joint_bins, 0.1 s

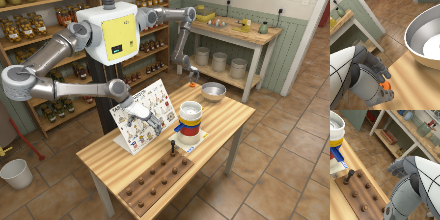R joints 53 76 -77 133 34 -50 64, 547 -232 281, 0 0 -100, 91 42 0, 104, tips 8 -21 127, 25 124 128, 7 125 128, -11 126 124. L joints 5 85 -79 127 7 -78 162, 264 528 79, 0 -1 -100, -17 -99 1, 24, tips 15 -30 135, 26 -71 136, 7 -70 136, -11 -43 71. Torso joints 872. Base. Camera 1123 -688 971, -54 56 -63, 72 69 -1

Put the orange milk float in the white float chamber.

128 128 128 128 128 128 128 255 128 128 128 128 128 128 128 128 128 128 128 128 124 129 130 121 131 135 134 59 128 128 128 128 128 128 128 128 128 128 128 128 128 128 128 128
